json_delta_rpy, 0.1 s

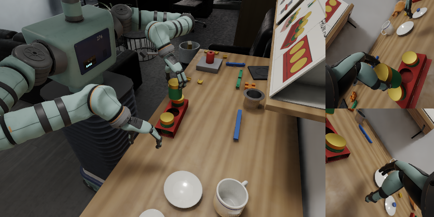R 461 -215 131, 0 0 -100, 94 34 0, 72, tips 12 -3 104, 18 81 105, 3 81 105. L 437 61 172, 0 1 -100, -95 31 0, 49, tips 13 -7 105, 18 -68 105, 3 -69 105. Base. Camera 713 -520 606, -38 65 -66, 88 46 -5

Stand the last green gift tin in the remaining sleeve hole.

{"right": {"position": {"x": 0.0, "y": -0.5, "z": -0.1}}, "left": {"position": {"x": -1.4, "y": -8.1, "z": -8.2}, "grip": 0.42}}
